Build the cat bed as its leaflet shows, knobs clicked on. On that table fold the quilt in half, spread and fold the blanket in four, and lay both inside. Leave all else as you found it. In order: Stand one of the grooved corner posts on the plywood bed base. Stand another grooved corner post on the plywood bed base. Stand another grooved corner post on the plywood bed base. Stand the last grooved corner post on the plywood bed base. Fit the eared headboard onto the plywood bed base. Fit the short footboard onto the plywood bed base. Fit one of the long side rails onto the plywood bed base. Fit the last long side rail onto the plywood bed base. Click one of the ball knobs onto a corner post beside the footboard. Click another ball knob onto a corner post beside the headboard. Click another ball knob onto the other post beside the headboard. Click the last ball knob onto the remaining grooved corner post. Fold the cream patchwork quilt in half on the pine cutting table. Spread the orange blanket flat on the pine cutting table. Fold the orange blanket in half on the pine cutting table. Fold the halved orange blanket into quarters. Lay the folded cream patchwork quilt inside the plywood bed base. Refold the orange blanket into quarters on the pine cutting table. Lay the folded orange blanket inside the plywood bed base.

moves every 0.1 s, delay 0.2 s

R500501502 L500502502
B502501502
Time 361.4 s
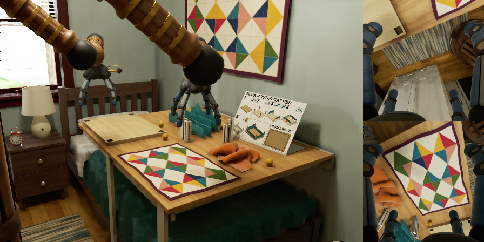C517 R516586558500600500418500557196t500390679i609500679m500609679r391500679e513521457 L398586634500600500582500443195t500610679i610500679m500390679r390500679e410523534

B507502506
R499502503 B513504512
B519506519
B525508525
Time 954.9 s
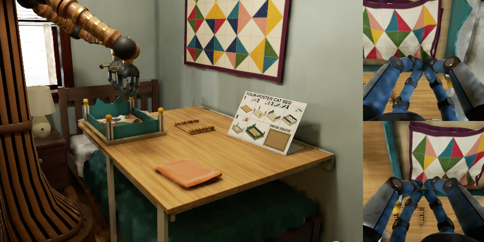C517 R424595712499600500523500597013t500484679i516500679m500516679r484500679e437522608 L398595763500600500403500523013t500516679i516500679m500484679r483500679e315508822

R501501496500500500500 B500473500
B500467499
B499461499
B499456500
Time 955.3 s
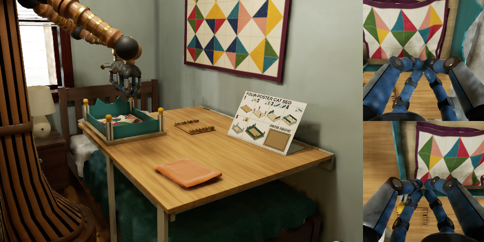C517 R429595704500600499523501597013t500484679i516500679m500516679r484500679e443522598 L403595755500600500403500523013t500516679i516500679m500484679r483500679e322508812

B500452500
B500448499
B499444499
B499440500
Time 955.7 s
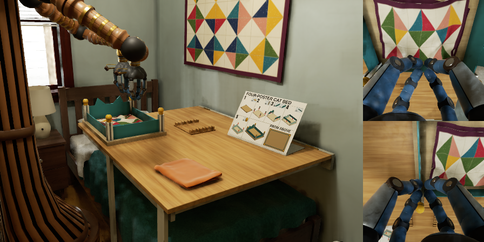C517 R438595688499600499523501597013t500484679i516500679m500516679r484500679e451522585 L413595739500600500403500523013t500516679i516500679m500484679r483500679e329508799

B500438500
B500437499
B500436499
B499436499
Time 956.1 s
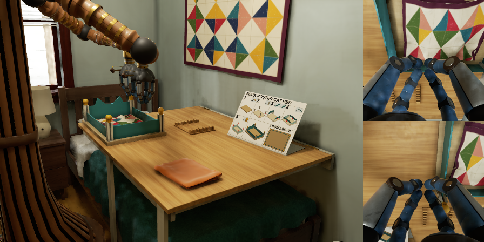C517 R452595666499600499523501597013t500484679i516500679m500516679r484500679e464522563 L426595717500600500403500523013t500516679i516500679m500484679r483500679e343508777

B499437499
R498500500 B500438499
B500440500
B499443500
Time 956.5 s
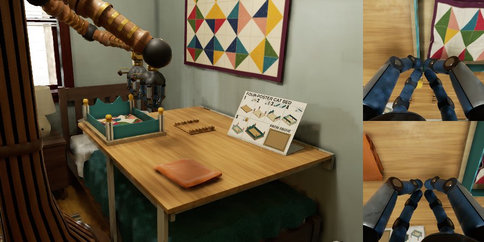C517 R469595638499600500524501597013t500484679i516500679m500516679r484500679e483522532 L444595689500600500403500524013t500516679i516500679m500484679r483500679e363508747

B499447499
B500451499
B500455500
B500461500
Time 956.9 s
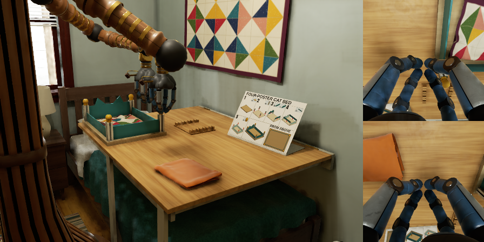C517 R482595617499600500524500597013t500484679i516500679m500516679r484500679e495522511 L457595668500600500403500524013t500516679i516500679m500484679r483500679e375508726

B500467499
B500473499
B500479500
B500485500
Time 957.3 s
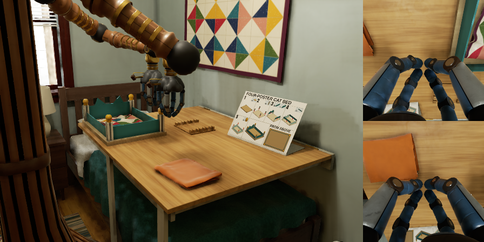C517 R491595602499600500524500597013t500484679i516500679m500516679r484500679e503522498 L466595653500600500403500524013t500516679i516500679m500484679r483500679e384508713

B499492500
B498497500
B493496500
B485490500
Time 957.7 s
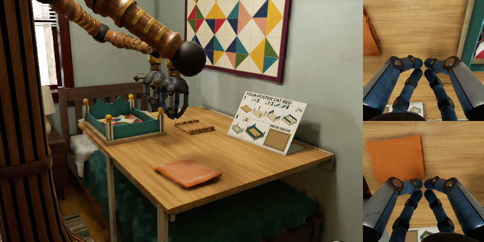C517 R494595598499600500524500597013t500484679i516500679m500516679r484500679e505522495 L469595649500600500403500524013t500516679i516500679m500484679r483500679e385508710

B477484500
B471480500
B464475500
B458471500
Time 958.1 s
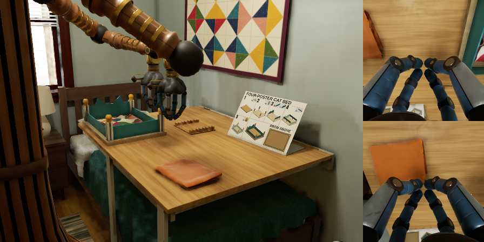C517 R489595591499600499524501597013t500484679i516500679m500516679r484500679e500522484 L465596642500600499403500524013t500516679i516500679m500484679r483500679e381508700

B453468500
L499501500 B450466500
B447464500
B444462500
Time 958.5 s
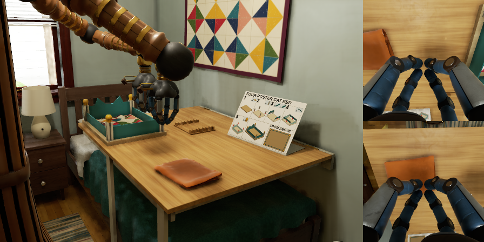C517 R481595571499600499524501597013t500484679i516500679m500516679r484500679e493522468 L457595622500600500403500524013t500516679i516500679m500484679r483500679e374508683

B443462500
B446462500
B449463500
B451465500
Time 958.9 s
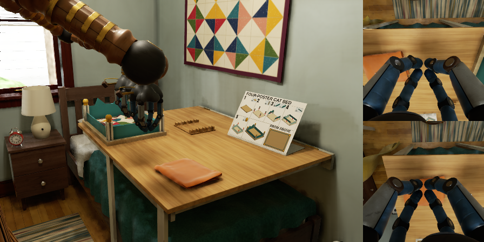C517 R466594540500600500524500597013t500484679i516500679m500516679r484500679e479521437 L441594591501600500403500524013t500516679i516500679m500484679r483500679e361508648

B453468500
B457471500
B462475500
B468479500
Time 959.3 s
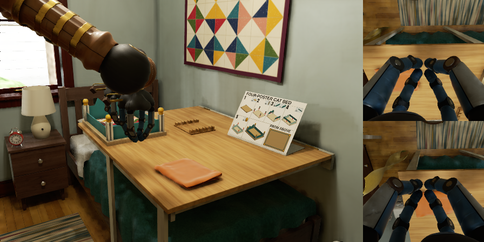C517 R457595516499600500524500597013t500484679i516500679m500516679r484500679e469521413 L432595567500600500403500524013t500516679i516500679m500484679r483500679e351508625

B476484500
B484489500
B492494500
hold
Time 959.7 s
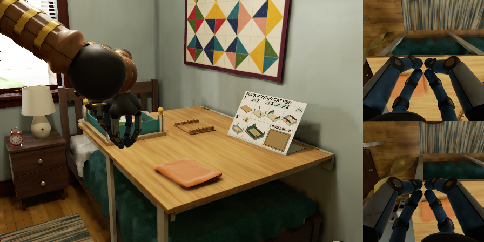C517 R450595502500600500524500597013t500484679i516500679m500516679r484500679e463521401 L426595553500600500403500524013t500516679i516500679m500484679r483500679e345508613

hold
hold
hold
hold
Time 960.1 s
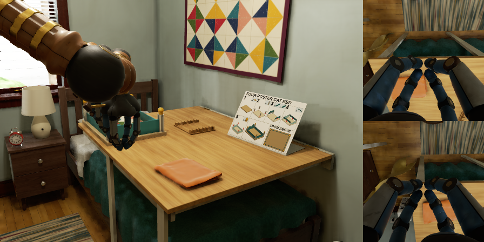C517 R450595501499600500524500597013t500484679i516500679m500516679r484500679e463521400 L426595552500600500403500524013t500516679i516500679m500484679r483500679e345508612

hold
hold
hold
hold
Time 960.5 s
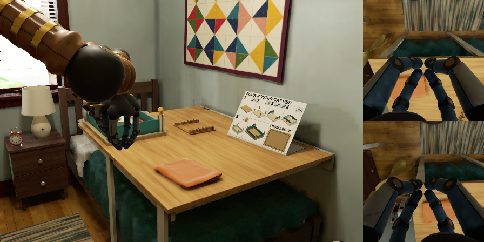C517 R450595501500600500524500597013t500484679i516500679m500516679r484500679e463521400 L425595552500600500403500524013t500516679i516500679m500484679r483500679e345508612

hold
R504503503500498499500 L504503503501502500500
R507504506500495498500 L507504504501505499500
R510506510500492498500 L510506506502508499500
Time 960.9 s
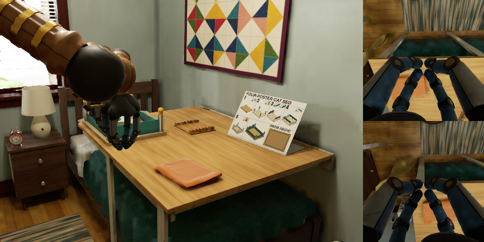C517 R450595501500600500524500597013t500484679i516500679m500516679r484500679e463521400 L425595552500600500403500524013t500516679i516500679m500484679r483500679e345508612

R513508513500489497500 L513507509503511498500
R516509515501487495500 L517509510504513498500
R517509517501485495500 L518510511505514498500
R519509517501484495500 L518510512505515497500
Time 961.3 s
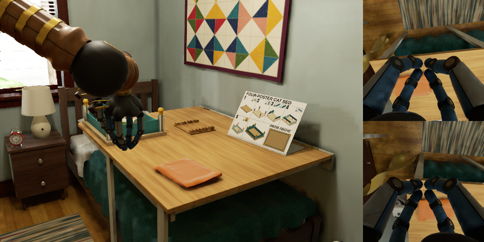C517 R454597504503600500512500599013t500484679i516500679m500516679r484500679e465519404 L429597555502600503406501535013t500516679i516500679m500484679r483500679e347507612

R519510517501485494500 L518509512504515497500
R518510517501485494500e507488507 L518509511504515497500e505488503
R518510517501484495500 L518510512505515497500
R518510517501484495500 L519510512505515497500
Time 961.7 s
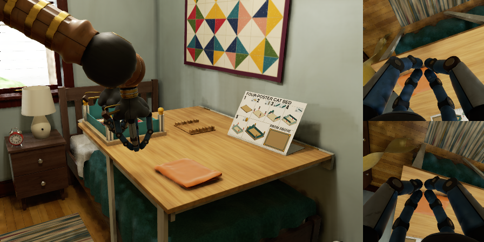C517 R463601513512599503486499599013t500484679i516500679m500516679r484500679e469514412 L438601560508599509418501558013t500516679i516500679m500484679r483500679e354503611

R518510517501485494500 L519510512504515497500
R519509517501485494500 L518509512504516497500
R518510517501485495500 L518509512505516497500
R518511517501485495500 L519510512505515497500
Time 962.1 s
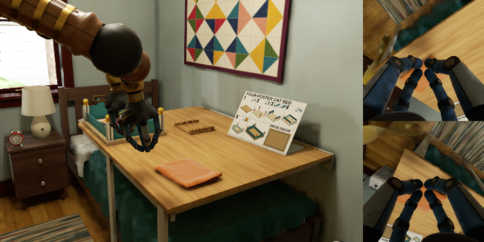C517 R471604520519598507462501593013t500484679i516500679m500516679r484500679e470511418 L446604565515598513434500576013t500516679i516500679m500484679r483500679e358500610

R519511517501484494500e505489504 L518511511505514497500
R519511516501484494500 L518512511505515497500
R519512516501485494500 L519513511505515497500e504492501
R521516517500486493500 L520516511506514498500
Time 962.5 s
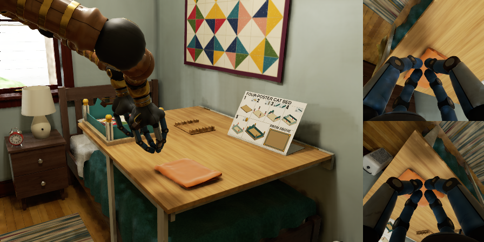C517 R480608527525596513441504581013t500484679i516500679m500516679r484500679e472507423 L454608570523596516454496589013t500516679i516500679m500484679r483500679e361499609

R522518518499486492500 L523518512508514498500
R523520517498487492500 L523520512509514498500
R523521516498487491500 L523520511509513498500
R523522517499486491500 L523521511509513498500
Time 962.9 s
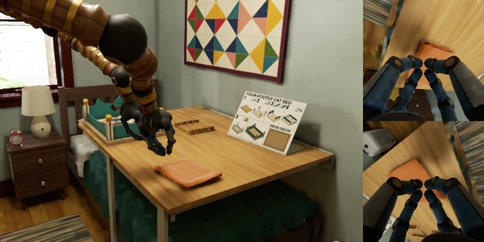C517 R489614534531593518426513566013t500484679i516500679m500516679r484500679e471507431 L464615575530593520475488596013t500516679i516500679m500484679r483500679e368499604

R523522516499486491500 L523522510509513498500
R523522516498487491500e497499512 L522522510509514498500e509503491
R523522516498487491500e497500513 L522521510509514497500e509503492
R521520515499488492500e497501509 L520520510508512498500
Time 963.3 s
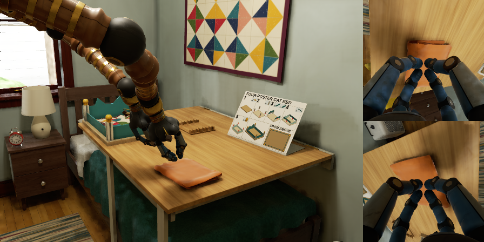C517 R500623541539589522416525548013t500484679i516500679m500516679r484500679e468509441 L474623579537589525494475597013t500516679i516500679m500484679r483500679e375502597

R517518513499490493500e496504505 L518518509507510498500
R514514509499492494500e498502502 L514514507505507498500
R509511506499495496500 L509511504503505499500
R505507504500497498500 L505506503502503500500
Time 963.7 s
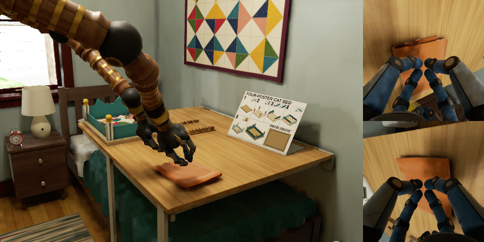C517 R508629547545585527413535534013t500484679i516500679m500516679r484500679e466510447 L482629583544585528509465593013t500516679i516500679m500484679r483500679e379505592

hold
hold
hold
hold
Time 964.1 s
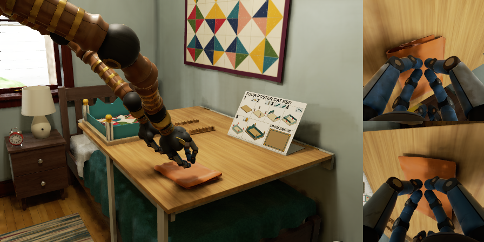C517 R510632548546584529412539529013t500484679i516500679m500516679r484500679e464512449 L484631584546584528514462591013t500516679i516500679m500484679r483500679e380506590

hold
R501503500 B501500500
R500503500 B502500500
R499503500 B503500500
R499503499 B504500500
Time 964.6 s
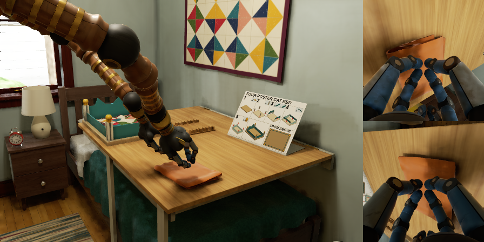C517 R510632548546584529412539529013t500484679i516500679m500516679r484500679e465512449 L484631584546584528514462591013t500516679i516500679m500484679r483500679e380506590

R498503499 B505500500
R497503499 B505500500
R496503498 B506500500
R496502497 B506500500
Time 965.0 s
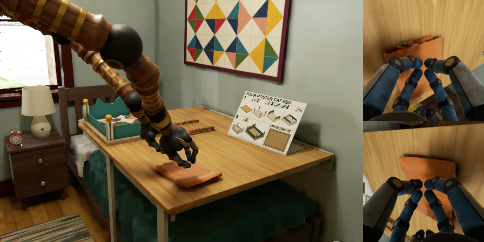C517 R510632548546584529412539529013t500484679i516500679m500516679r484500679e466512448 L486631585546584528514462591013t500516679i516500679m500484679r483500679e382506591

R496502497 B507500500
R495503497 B508500500
R494503497 B509500500
R493504497 B510500500
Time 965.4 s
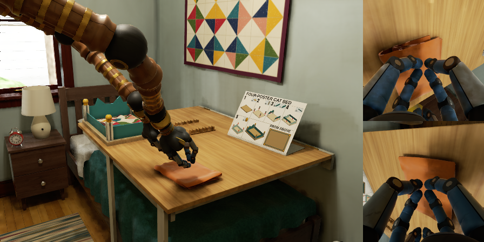C517 R510631548547584529412539529013t500484679i516500679m500516679r484500679e470512447 L488631587546584528514462591013t500516679i516500679m500484679r483500679e385506593

R493503495 B510500500
R492503495 B511500500
R492503495 B512500500
R491503495 B512500500
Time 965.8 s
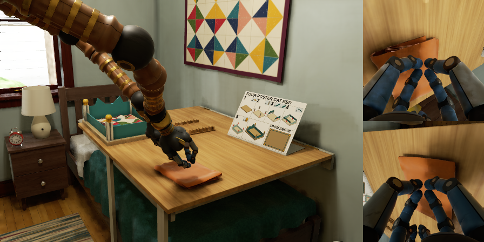C517 R510632548546584529412539529013t500484679i516500679m500516679r484500679e475512447 L492631589546584528514462591013t500516679i516500679m500484679r483500679e389506595

R491503494 B512500500
R490503494 B513500500
R490503494e505497487 B514500500
R490503494 B514500500
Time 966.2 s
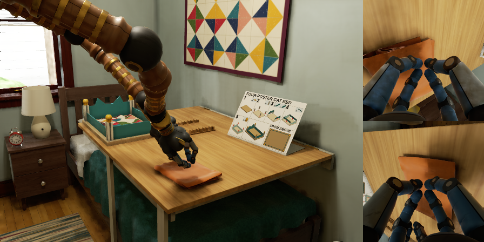C517 R510632548546584529412539529013t500484679i516500679m500516679r484500679e480513446 L497631592546584528514462591013t500516679i516500679m500484679r483500679e393506598

R490502494 B514500500
R489503493 B515500499
R488503492 B516500499
R488503492 B516500500
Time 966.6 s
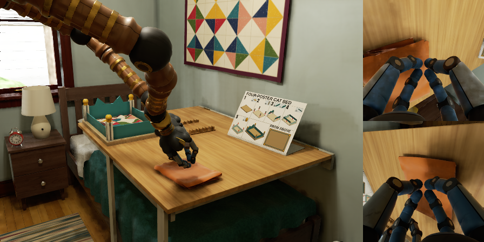C517 R510632548546584529412539529013t500484679i516500679m500516679r484500679e486513446 L503631595546584528514462591013t500516679i516500679m500484679r483500679e399506601

R488502493 B516500501
R488502493 B516500500
R487502493 B516500500
R488503492 B516500500
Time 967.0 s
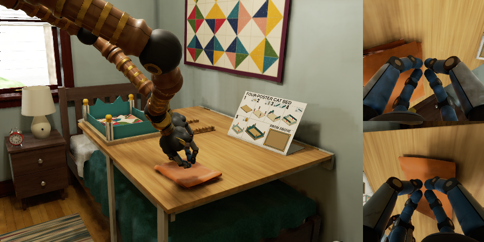C517 R510632548546584529412538529013t500484679i516500679m500516679r484500679e492515446 L509631599546584528514462591013t500516679i516500679m500484679r483500679e405506605

R487503492 B517500500
R487502492e503499489 B517500500
R488502492e503498489 B517500500
R487503492 B517500500
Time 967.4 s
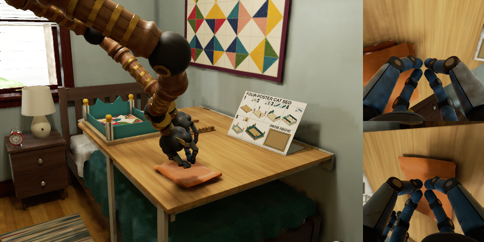C517 R510632548546584529412539529013t500484679i516500679m500516679r484500679e498515446 L515631603546584528514462591013t500516679i516500679m500484679r483500679e411506609

R487503491 B517500500
R487502492 B517500500
R486502492 B517500500
R487503492 B517500500
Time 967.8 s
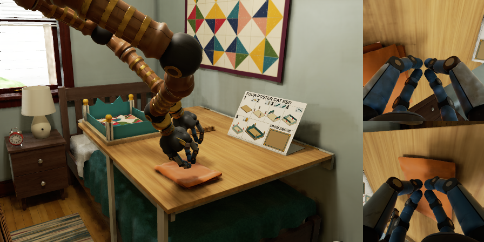C517 R510632548546584529412538529013t500484679i516500679m500516679r484500679e505516447 L522631607546584528514462591013t500516679i516500679m500484679r483500679e418506613

R487503493 B517500500
R487502492 B517500500
R487502492 B516500500
R488502493 B516500500
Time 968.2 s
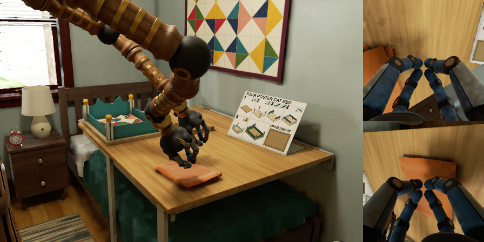C517 R510632548546584529412538529013t500484679i516500679m500516679r484500679e510518448 L528631611546584528514462591013t500516679i516500679m500484679r483500679e424506617

R488502493 B516500500
R488502493 B516500500
R488503493 B515500499
R487502493 B518501499
